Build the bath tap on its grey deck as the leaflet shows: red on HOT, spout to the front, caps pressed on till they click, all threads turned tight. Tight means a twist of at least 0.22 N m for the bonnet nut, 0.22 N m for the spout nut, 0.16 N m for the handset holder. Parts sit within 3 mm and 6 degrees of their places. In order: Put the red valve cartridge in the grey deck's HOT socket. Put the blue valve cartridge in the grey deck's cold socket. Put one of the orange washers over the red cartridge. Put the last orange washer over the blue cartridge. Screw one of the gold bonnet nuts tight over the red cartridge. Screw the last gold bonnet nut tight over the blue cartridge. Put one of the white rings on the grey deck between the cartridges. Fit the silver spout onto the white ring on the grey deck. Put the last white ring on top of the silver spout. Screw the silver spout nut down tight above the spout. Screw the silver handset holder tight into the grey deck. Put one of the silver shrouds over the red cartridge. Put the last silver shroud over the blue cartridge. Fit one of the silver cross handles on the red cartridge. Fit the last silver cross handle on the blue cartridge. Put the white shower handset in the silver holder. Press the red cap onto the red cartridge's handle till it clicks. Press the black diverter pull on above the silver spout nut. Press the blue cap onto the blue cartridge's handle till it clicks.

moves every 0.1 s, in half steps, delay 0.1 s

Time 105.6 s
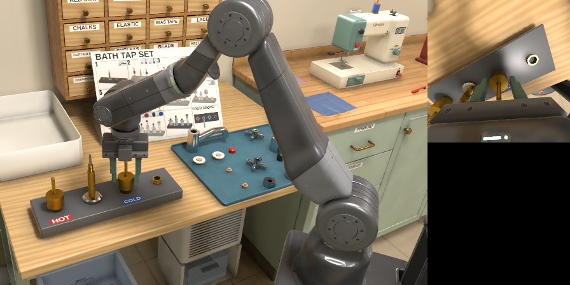C531 R460672482500600500597500523048e519553445

R501498498502398501500
R501498498500398500500
R503498499500398500500
R502498501500398500500
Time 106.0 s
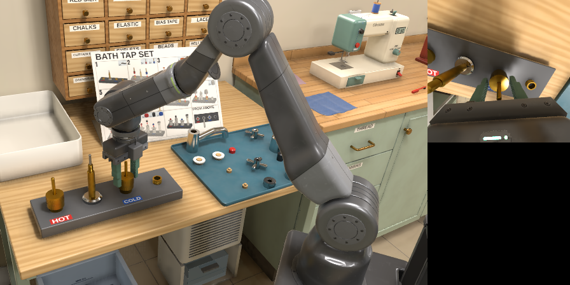C531 R460672482500600500552500585048e519553444

R501498498500396500500
R501500498500396500500
R503500499500398500500
R502498501502398501500
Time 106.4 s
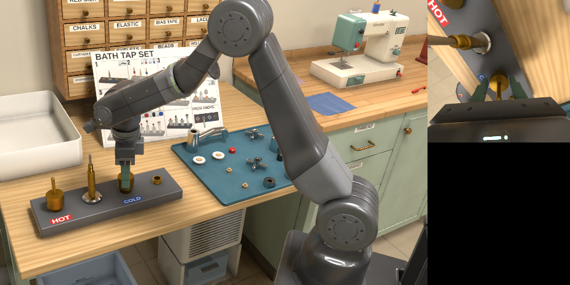C531 R460672482500600500486500599048e519553445

R500498500502398501500
R501498498500398500500
R501498498500396500500
R503498499500396500500
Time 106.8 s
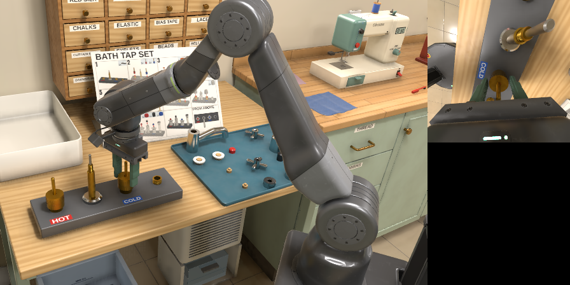C531 R460672483500600500421500561048e519553445

R503498499500398500500
R501500498502398501500
R501500498502398501500
R501498498500404500500
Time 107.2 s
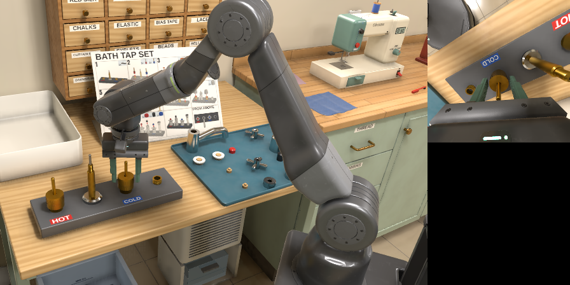C531 R460672482500600500403500477048e519553444

R502498501500440500500
hold
hold
R501498498
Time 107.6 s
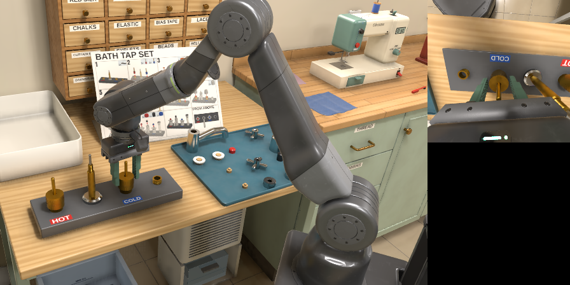C531 R460672483500600500423500436048e519553445

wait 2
R503498499500500500460
R503498499500500500460
R501498498500500500460
R501500498500500500460
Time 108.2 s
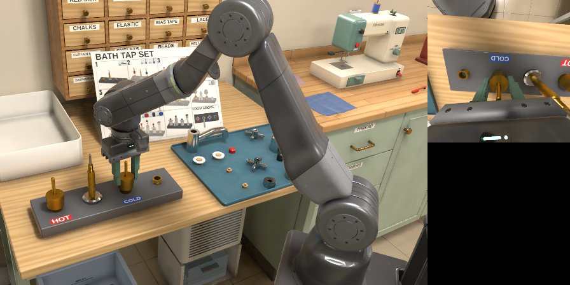C531 R460672482500600500423500436040e519553444

hold
hold
R501500498500524500500
R503500499500564500500
R503500499500592500500
